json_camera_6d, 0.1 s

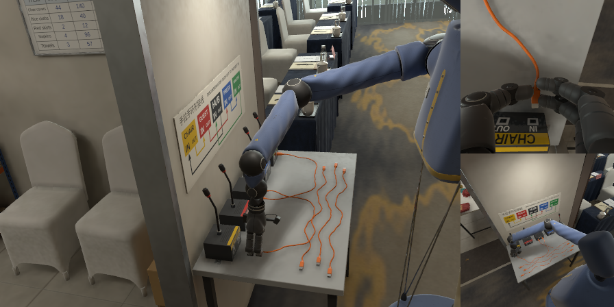R 99 362 1586, 3 92 40, -26 39 -88, 5, tips 0 -17 159, 15 8 161, -15 12 160. Base. Camera 1085, -10 -89 -45
{"arm": {"position": [0.099, 0.362, 1.586], "rotation": [0.965, 0.076, -0.249, -0.259, 0.394, -0.882], "gripper": 0.005, "thumb": [0.000, -0.017, 0.159], "index": [0.015, 0.008, 0.161], "middle": [-0.015, 0.012, 0.160]}, "base": [0.000, 0.000, 0.000]}

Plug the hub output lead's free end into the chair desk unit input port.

{"arm": {"position": [0.078, 0.375, 1.596], "rotation": [0.956, 0.096, -0.277, -0.292, 0.386, -0.875], "gripper": 0.000, "thumb": [0.000, 0.000, 0.147], "index": [0.015, -0.008, 0.152], "middle": [-0.015, -0.002, 0.152]}, "base": [0.000, 0.000, 0.000]}
